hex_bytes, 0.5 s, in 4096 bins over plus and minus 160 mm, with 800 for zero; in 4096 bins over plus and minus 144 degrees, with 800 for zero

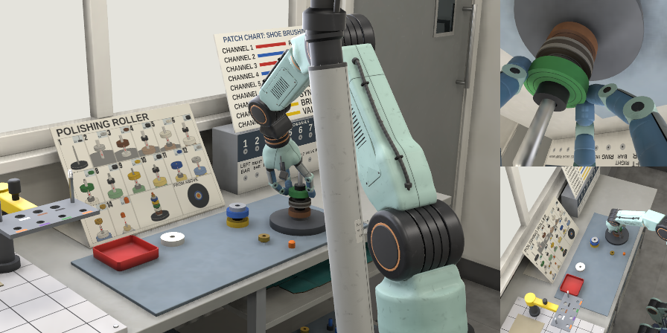R 99 554 1621, 22 91 36, -87 0 50, 37, tips 0 -60 151, 8 6 148, -8 6 148. Base. Camera 1457, 0 29 96, 100 0 0

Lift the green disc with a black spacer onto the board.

7687DE6A9800800800D8F80080C7FB7FF7EB7F3800800800800800800
